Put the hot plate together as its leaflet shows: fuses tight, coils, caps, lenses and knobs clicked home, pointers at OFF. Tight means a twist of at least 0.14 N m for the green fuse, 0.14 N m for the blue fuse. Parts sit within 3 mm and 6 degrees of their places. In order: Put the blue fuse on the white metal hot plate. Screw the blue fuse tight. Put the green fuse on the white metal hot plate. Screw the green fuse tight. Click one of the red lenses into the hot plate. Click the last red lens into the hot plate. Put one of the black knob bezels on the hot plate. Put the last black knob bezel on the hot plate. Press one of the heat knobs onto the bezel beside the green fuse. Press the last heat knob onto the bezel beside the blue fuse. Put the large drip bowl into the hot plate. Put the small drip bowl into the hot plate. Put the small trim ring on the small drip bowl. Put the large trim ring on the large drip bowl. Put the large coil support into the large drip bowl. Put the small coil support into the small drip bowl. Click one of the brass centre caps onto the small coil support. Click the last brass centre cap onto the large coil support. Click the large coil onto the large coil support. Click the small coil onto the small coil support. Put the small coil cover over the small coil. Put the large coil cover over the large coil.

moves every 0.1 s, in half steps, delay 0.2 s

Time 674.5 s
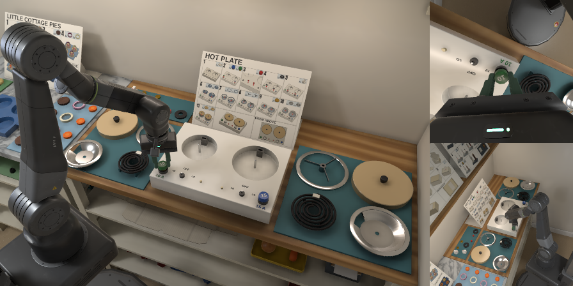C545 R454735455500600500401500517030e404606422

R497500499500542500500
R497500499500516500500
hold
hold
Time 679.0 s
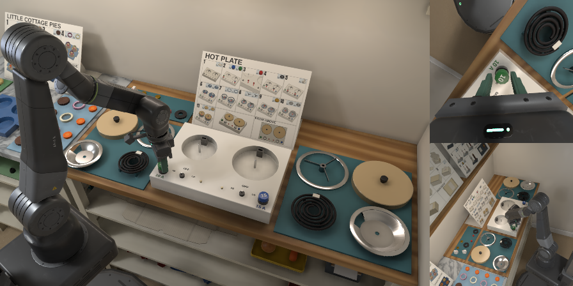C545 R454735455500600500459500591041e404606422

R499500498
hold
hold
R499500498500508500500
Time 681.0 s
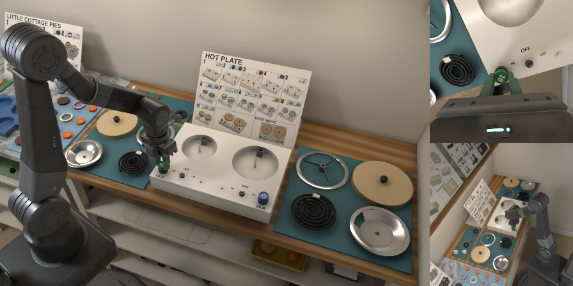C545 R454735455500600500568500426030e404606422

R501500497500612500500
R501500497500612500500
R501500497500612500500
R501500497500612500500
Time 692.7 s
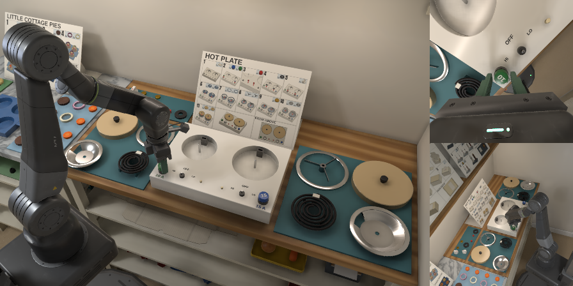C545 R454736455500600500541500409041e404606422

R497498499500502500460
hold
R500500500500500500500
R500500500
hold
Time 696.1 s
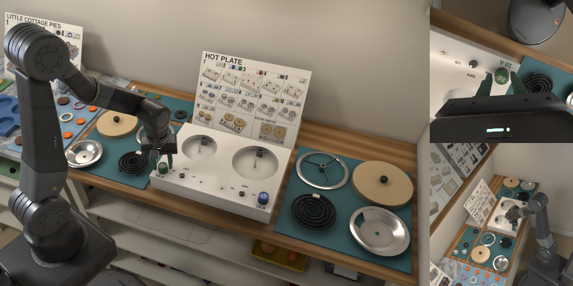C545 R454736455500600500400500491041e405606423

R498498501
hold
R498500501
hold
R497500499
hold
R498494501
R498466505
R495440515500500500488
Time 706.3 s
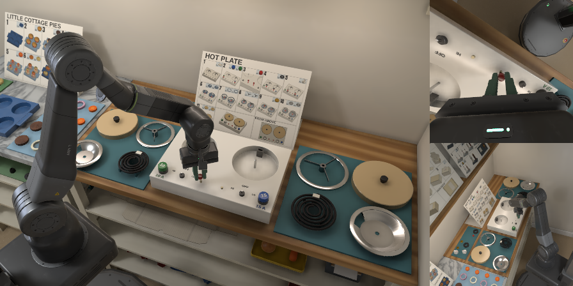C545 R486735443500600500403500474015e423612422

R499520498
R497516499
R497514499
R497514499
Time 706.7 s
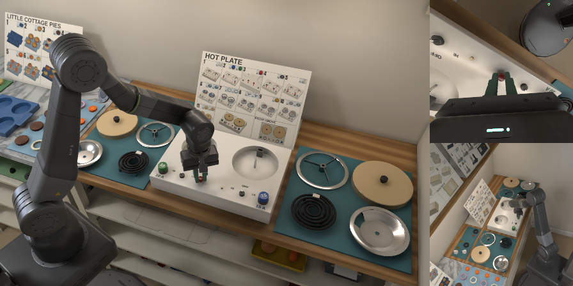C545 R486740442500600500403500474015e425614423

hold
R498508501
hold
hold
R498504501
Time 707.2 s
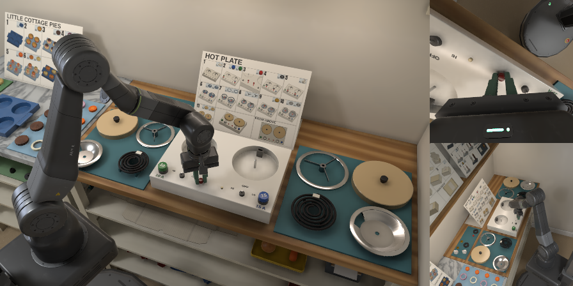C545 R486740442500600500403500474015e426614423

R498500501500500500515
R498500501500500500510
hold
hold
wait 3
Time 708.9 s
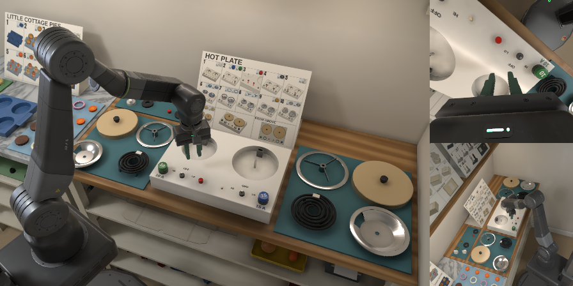C545 R477729468500600499407500463028e416612430

R461506600503484501500
R463506599501484502500
R464506601500484500500
R464506601502484499500
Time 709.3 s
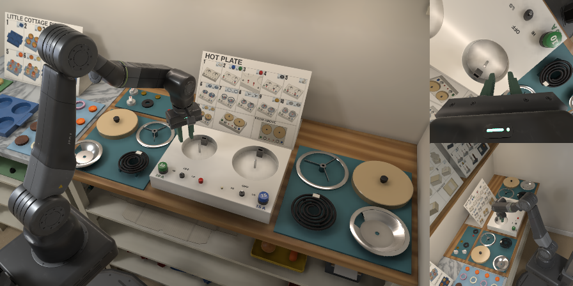C545 R470730487500600500411500454028e414616441

R463504599502484499500
R463504599500484500500
R464506601501484502500
R464506601503484501500
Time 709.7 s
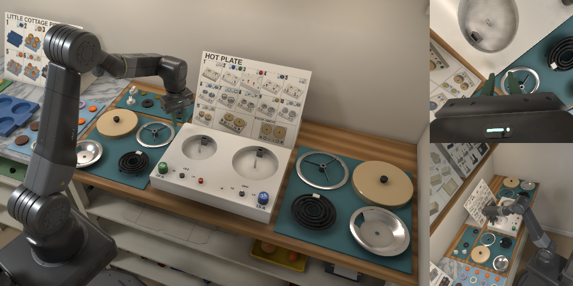C545 R463732509500600499418500443028e411622453

R465506599502484499500
R463508599502486499500
R464514597500486500500
R469534588500490500500
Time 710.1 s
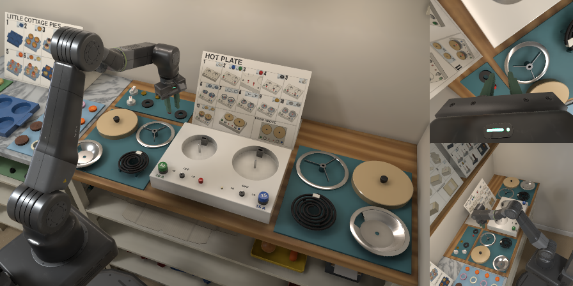C545 R455733531500600499425500434028e409631466

R475552571503494501500
R484558541
R495550513
R499530498
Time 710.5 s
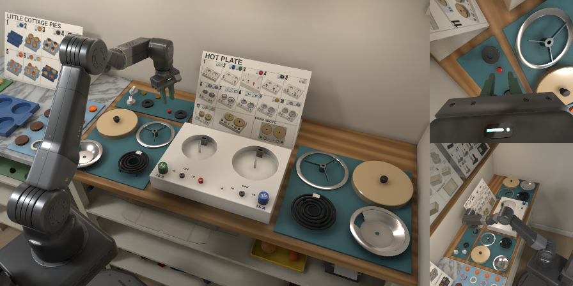C545 R449742549500600499429500429028e408643477

hold
hold
R501498497
hold
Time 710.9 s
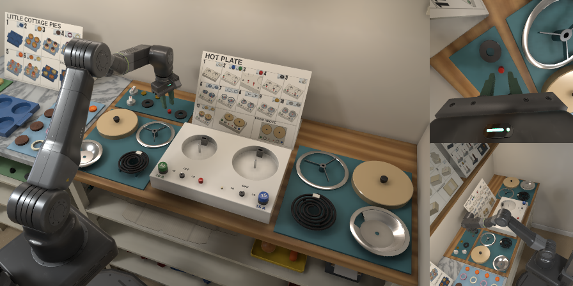C545 R449747550500600500429500429028e408645478

hold
R501498497
R502498495
hold
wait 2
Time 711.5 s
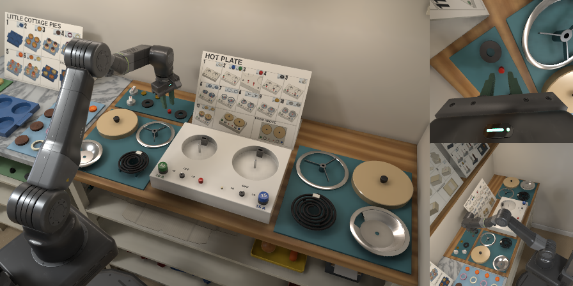C545 R449747549500600500429500429028e408645478

R501520497
R500538496
R500534496
R501518497
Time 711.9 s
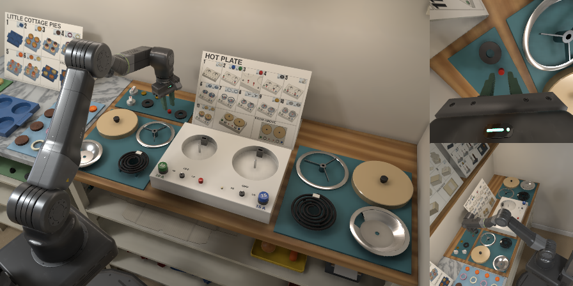C545 R449752549500600500429500429028e409647479

R501512497
R501512497
hold
hold
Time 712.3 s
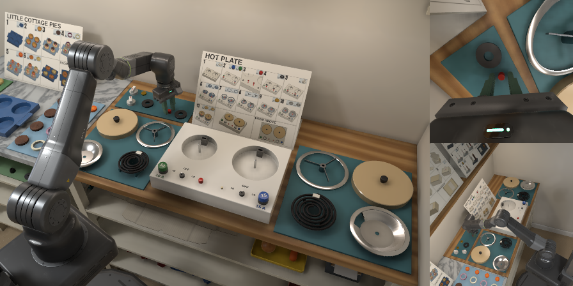C545 R450756549500600500429500429028e409649480

R499498498500500500472
hold
hold
hold
hold
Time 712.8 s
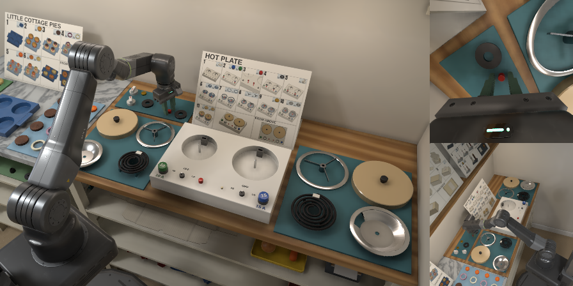C545 R449756549500600500429500429017e409649481

hold
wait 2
R499482498
R499464498
R498446496
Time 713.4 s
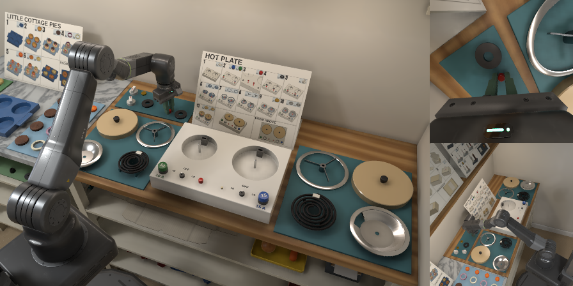C545 R449754549500600500429500429015e409648480

R500444496
R501462497
hold
R499498498
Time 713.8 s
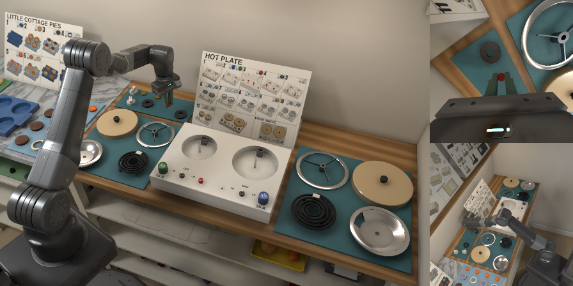C545 R449745549500600500429500429015e408644477

hold
hold
hold
R514484471
R529472438
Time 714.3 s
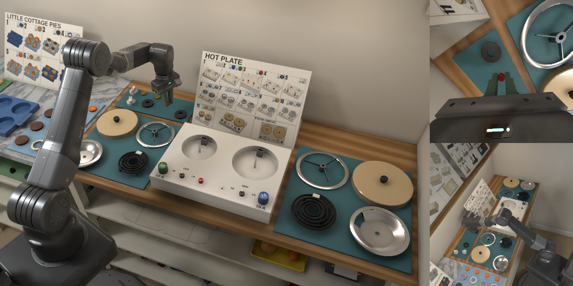C545 R449745549500600500429500429015e408644477

R540470414
R545480404
R547484399
R547482399
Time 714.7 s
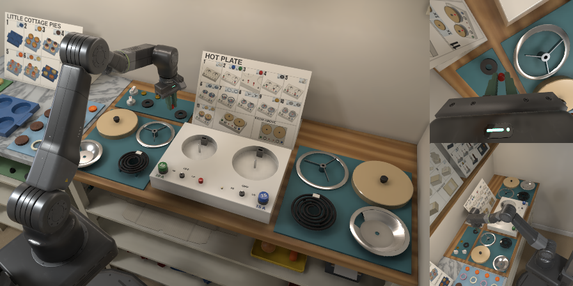C545 R457740533500600500429500429015e411634467

R547482399
R547484399
R547484399
R545484399
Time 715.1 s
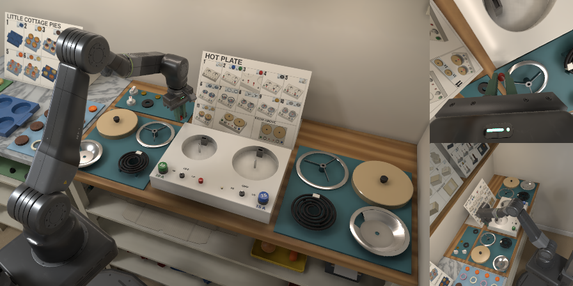C545 R467737512500600501429500429015e416625455

R545484399
R548484400
R548484400
R545484399
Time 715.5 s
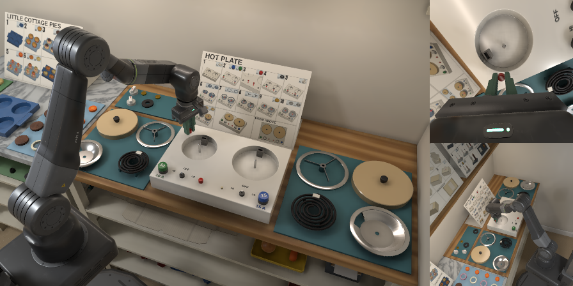C545 R477733491500600501429500429015e419620443

R545482399
R545484399
R545484399
R545484399
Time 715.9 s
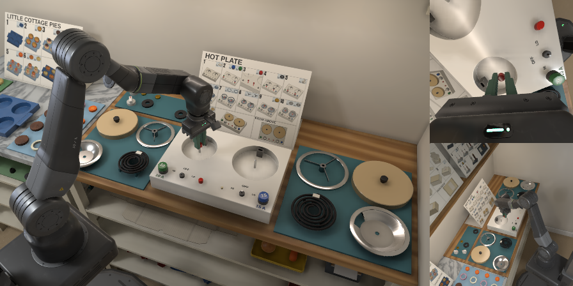C545 R489730467499600501429500429015e423616433

R545484399
R546486401
R545500404
R540516412
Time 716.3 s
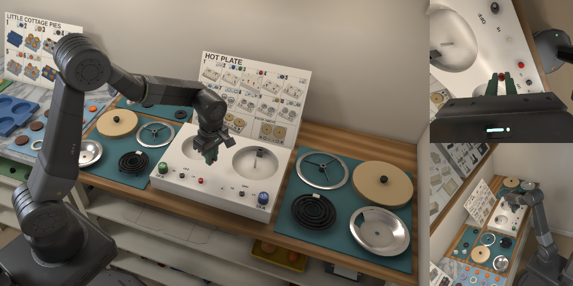C545 R499727445499600501429500429015e427614423

R523534445
R506544478
R498532496
hold
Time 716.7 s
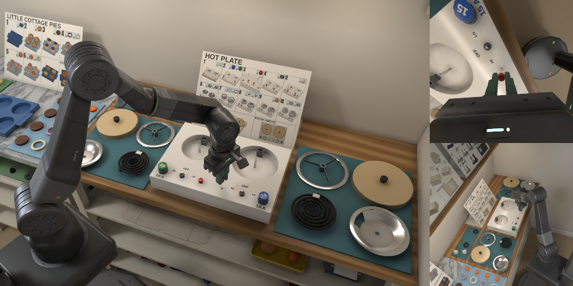C545 R503735435499600500429500429015e433617420

hold
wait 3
R496498502
R494498502
hold
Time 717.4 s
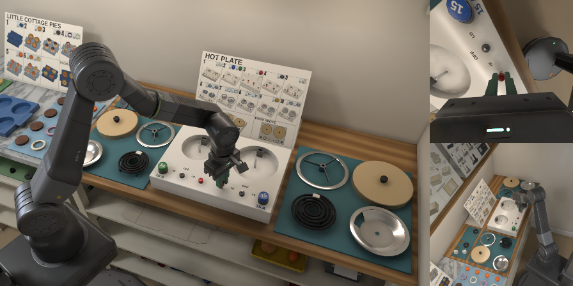C545 R503735436500600500429500429015e434617420

hold
hold
R497508499
R497518499
R497520499
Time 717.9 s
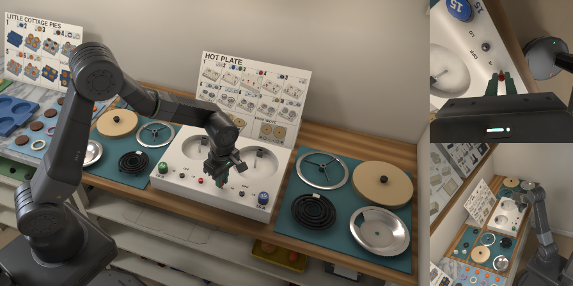C545 R503735436500600500429500429015e434618420

R497516499
R497514499
R497514499
R496510500
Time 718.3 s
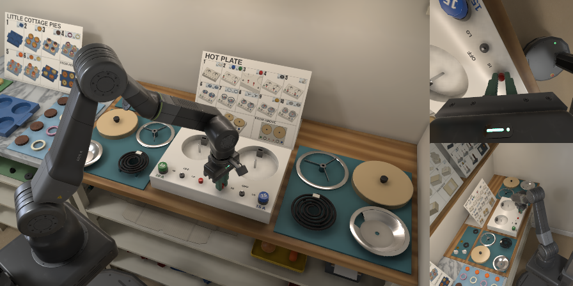C545 R503740436500600500429500429015e436619421

R496506500
hold
hold
R496502500
R496500500500500500514
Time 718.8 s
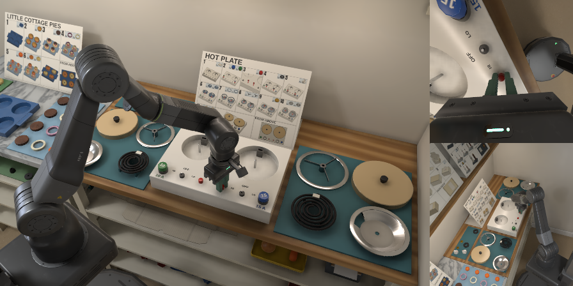C545 R503740436500600500429500429015e436619421

R496500500500500500510
hold
hold
hold
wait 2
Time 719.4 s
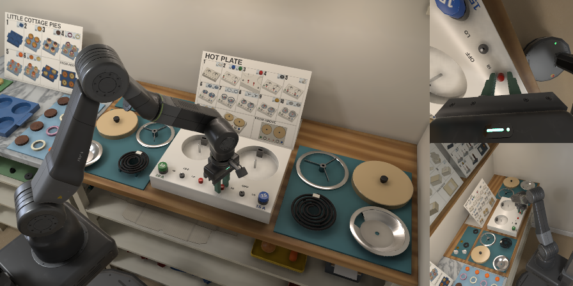C545 R503741436500600500429500429025e436619421

hold
R493468514
R487444531500498500539
R473450561500494500500
R463472589500492500500
R456484604500488500500
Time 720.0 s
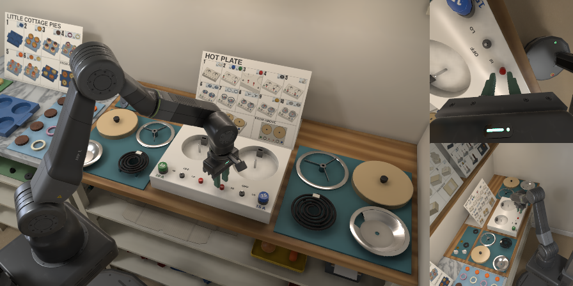C545 R501733442500600500431500428025e431616422

R457486606500486500500
R458486604500486500500
R458486604500486500500
R456486604502484499500
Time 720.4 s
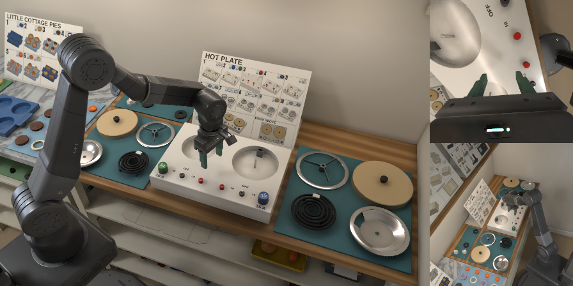C545 R493730462500600500437500423064e425616431

R456486604502484499500
R457486602501484502500
R460486603501484502500
R458488604500486500500
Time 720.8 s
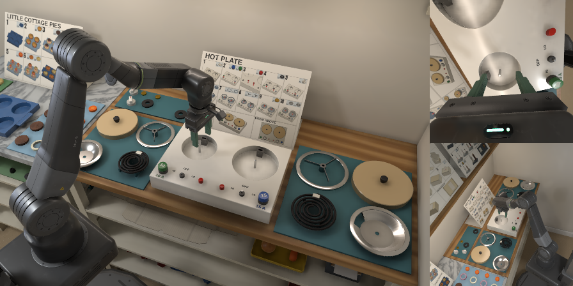C545 R484727485501600500446500416064e420619441

R458486604502486499500
R458488604502484499500
R458490604503484501500
R457500602501484502500
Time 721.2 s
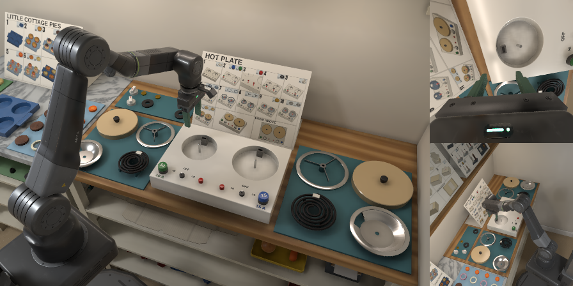C545 R475724510501600500457500410064e417623451

R459510601500486500500
R460526598500486500500
R464544591502486499500
R471568572502488499500
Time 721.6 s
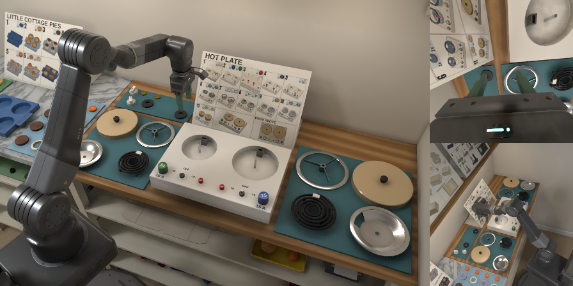C545 R467726530500600499466499406064e414632464

R478582552502490499500
R490578528
R496560510
R500532500
